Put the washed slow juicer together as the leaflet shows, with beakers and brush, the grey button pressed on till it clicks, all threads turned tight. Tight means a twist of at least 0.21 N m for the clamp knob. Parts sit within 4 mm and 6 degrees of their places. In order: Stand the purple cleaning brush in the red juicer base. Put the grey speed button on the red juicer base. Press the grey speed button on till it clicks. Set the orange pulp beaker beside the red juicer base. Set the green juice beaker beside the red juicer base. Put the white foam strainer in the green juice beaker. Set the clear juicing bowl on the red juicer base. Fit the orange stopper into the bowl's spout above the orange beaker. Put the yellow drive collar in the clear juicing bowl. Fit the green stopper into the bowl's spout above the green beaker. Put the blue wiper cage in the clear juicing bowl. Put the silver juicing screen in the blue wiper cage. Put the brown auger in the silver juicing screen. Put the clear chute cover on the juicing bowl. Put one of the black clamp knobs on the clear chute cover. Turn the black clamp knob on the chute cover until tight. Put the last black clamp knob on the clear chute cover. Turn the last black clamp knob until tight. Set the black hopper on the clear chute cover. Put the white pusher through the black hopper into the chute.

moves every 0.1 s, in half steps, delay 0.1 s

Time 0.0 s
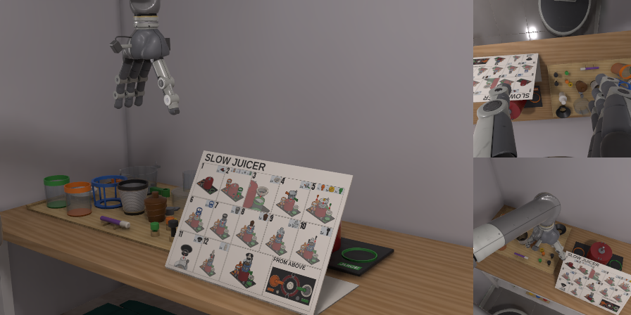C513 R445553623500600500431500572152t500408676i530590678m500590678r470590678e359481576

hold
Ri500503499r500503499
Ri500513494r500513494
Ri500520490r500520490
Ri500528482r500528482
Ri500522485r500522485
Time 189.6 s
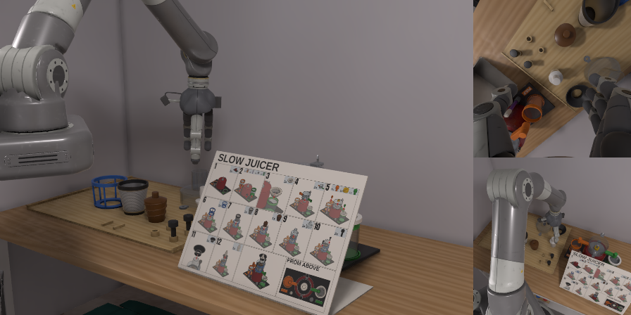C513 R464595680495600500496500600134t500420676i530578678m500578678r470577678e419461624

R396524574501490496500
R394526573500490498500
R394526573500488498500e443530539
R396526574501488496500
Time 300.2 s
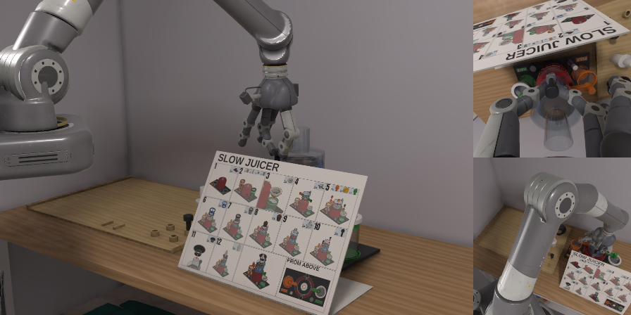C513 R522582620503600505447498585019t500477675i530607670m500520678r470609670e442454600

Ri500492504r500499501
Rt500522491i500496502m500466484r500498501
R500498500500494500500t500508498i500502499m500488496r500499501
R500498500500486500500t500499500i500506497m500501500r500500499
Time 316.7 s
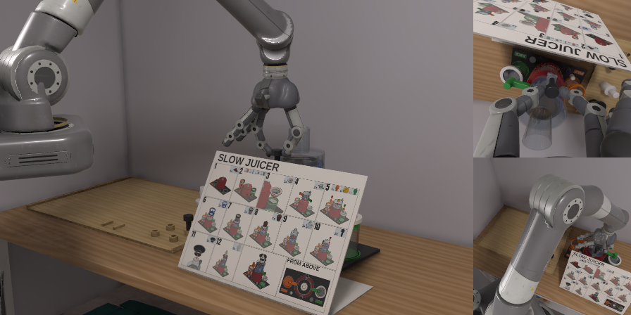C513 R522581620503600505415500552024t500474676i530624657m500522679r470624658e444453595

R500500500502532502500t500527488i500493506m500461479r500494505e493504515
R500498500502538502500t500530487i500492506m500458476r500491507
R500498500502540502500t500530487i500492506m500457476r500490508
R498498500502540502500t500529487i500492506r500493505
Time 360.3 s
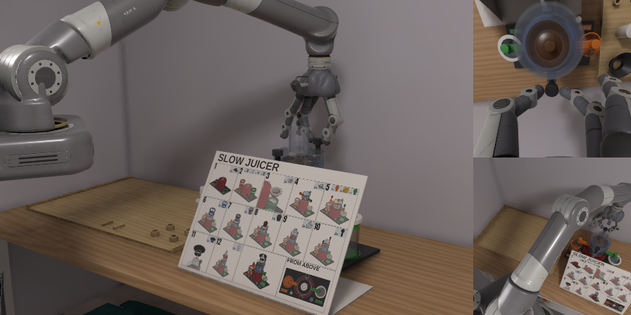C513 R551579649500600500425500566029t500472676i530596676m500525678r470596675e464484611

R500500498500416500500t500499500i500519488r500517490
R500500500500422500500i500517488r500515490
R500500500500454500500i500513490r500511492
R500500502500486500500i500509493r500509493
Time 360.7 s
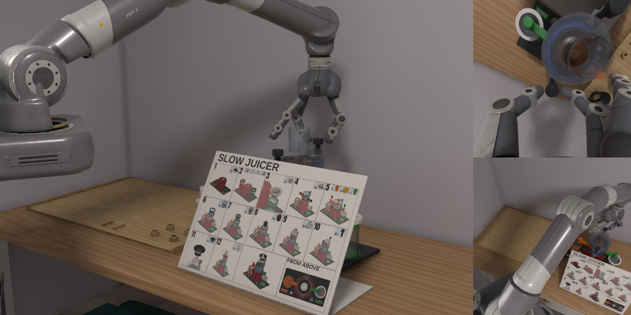C513 R551580649500600500401500513031t500471676i530617663m500526678r470616664e466483608

R500500500500498500500i500505496r500506495
hold
Ri500501499r500502498
Rt500504500i500501499m500495500
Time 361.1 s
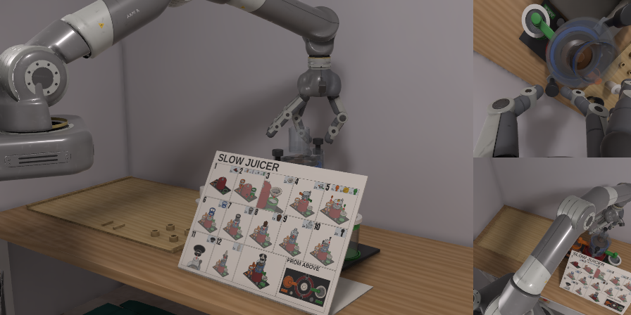C513 R551580649500600500401500510031t500471676i530624658m500526678r470624658e466483607

R500500500500502500500t500505500m500494500
R498500500m500494500
R498500500500506500500t500505500m500499499e504496493
R500498500500512500500t500502499m500495498e506496489
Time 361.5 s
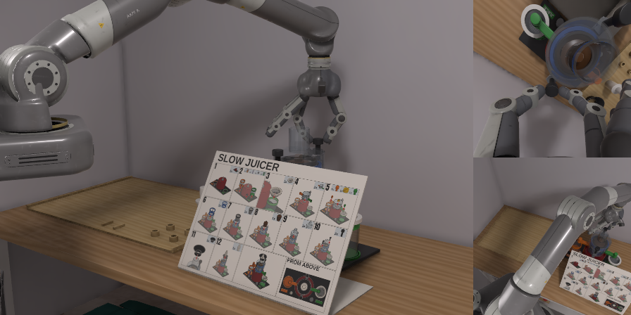C513 R551580649500600500401500513023t500475676i530624657m500522679r470624657e466482607

R500500498500524500500t500507497i500494505m500487495r500496504
R500500500500540500500t500511495i500493506m500479492r500493506
R500498500500566500500t500512496i500493506m500479492r500493506
R500498500500588500500i500492506r500492506
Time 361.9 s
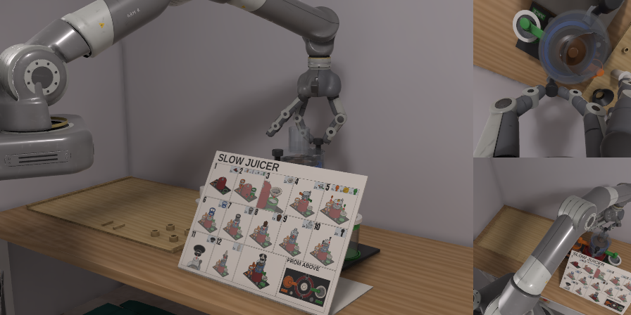C513 R551580649500600500414500552020t500476675i530618663m500520678r470618662e466483608

R500498500500596500500t500513496i500492506r500492506
R500498500500598500500i500492506r500492506e487506524
R498498500500598500500i500492505r500492505
R498498500500598500500i500492505r500492505
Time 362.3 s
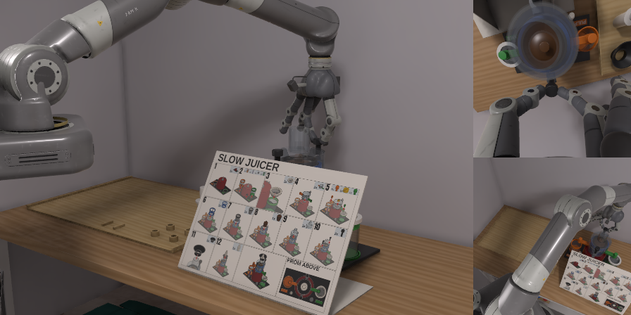C513 R551580649499600500464500593020t500476675i530609669m500520678r470610668e464484612

R498498498500598500500i500493504r500492505
R500498498500592500500i500492504r500492505
R500498500500558500500r500492504
Ri500494503r500495502
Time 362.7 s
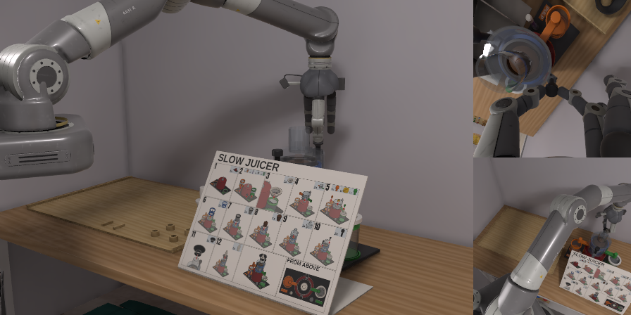C513 R551580649500600500525500597020t500476675i530600674m500520678r470600674e462485615

R498498500i500495502r500497501
Rr500497501
Rt500509497m500485495
R500498498500494500500t500503499i500502499m500495498r500499500
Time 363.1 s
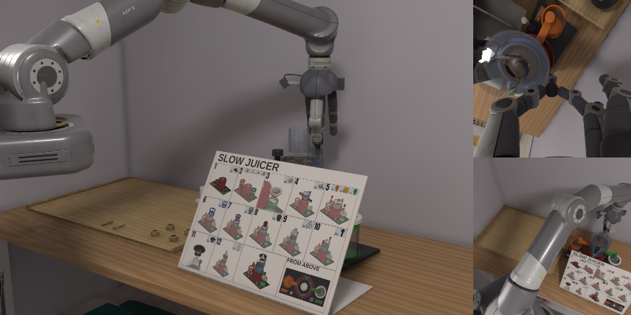C513 R551580649500600501526500597020t500476675i530595676m500520678r470596676e462485615

R500498498500482500500t500499500i500503499m500501500r500502499
R498498500500446500500t500498500m500502500e503498495
R498500500500410500500t500496500m500503500
R500500500500396500500t500496500m500503500
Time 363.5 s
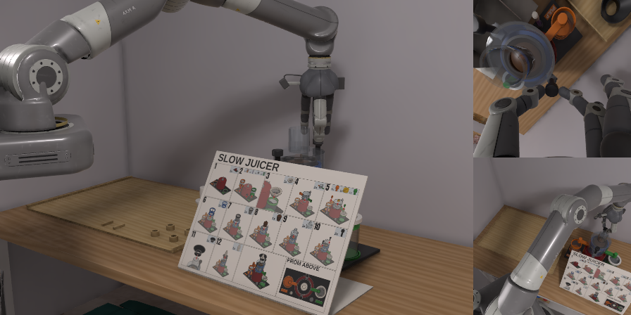C513 R551580649500600500487500599025t500474676i530598675m500523678r470597675e463484613

R500500498500394500500
R500500498500396500500t500499500i500511494m500503500r500511494
R500500500500396500500i500516490r500516491e508496483
R500500500500396500500i500516490r500516490
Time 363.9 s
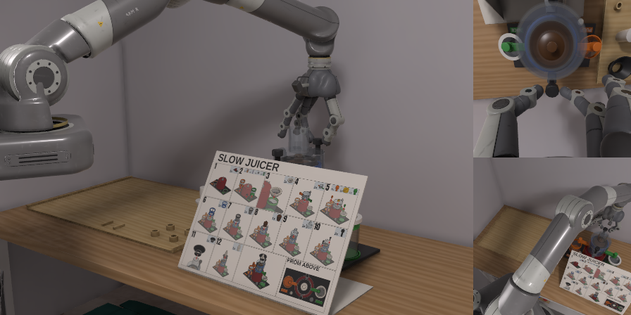C513 R551580649499600500419499559031t500471676i530606670m500526678r470606670e466483609

R500500500500398500500i500516489r500515490
R502498500500430500500i500512491r500512491
R500498500500470500500r500509493
Ri500504496
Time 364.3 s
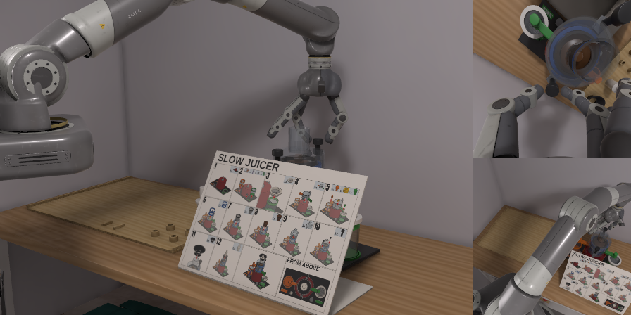C513 R551579649500600500401500510032t500471676i530622659m500527678r470622659e467482606

hold
Rt500501500m500498500r500501499
R500502500502502500500t500505500i500501499m500495500
Rm500495500
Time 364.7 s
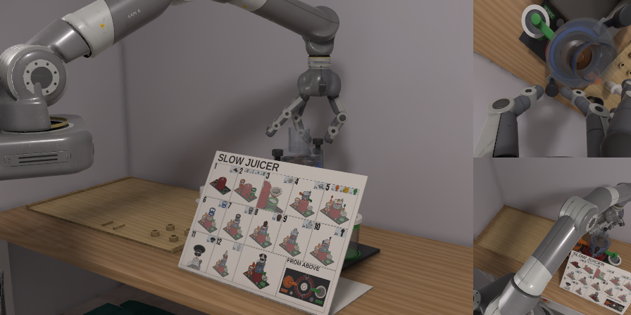C513 R551580649499600500401499510029t500472676i530624657m500525678r470624657e467482605

R498502498500504500500t500505500m500495500
R498500498500508500500t500502500m500499500
R500500500500520500500t500505498i500498502m500491497r500498502
R500500500500534500500t500510496i500494505m500484494r500494505
